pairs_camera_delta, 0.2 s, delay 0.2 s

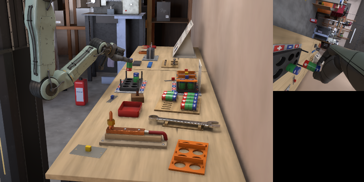R -47 -173 1731, 85 27 46, -38 -29 88, 14, tips 19 33 148, 21 77 150, 9 54 76, -14 52 68. Base. Camera 513, 0 -95 -31

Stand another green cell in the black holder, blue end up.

position x=-1 y=+13 z=+3 rotation rx=+0.0 ry=-0.2 rz=+0.7 grip=-14 thumb thumb_x=+2 thumb_y=+20 thumb_z=-6 index index_x=+3 index_y=-19 index_z=-6 middle middle_x=+0 middle_y=-1 middle_z=+1 ring ring_x=+0 ring_y=+0 ring_z=+0 | base forward=+0 left=+0 turn_left=+0.0
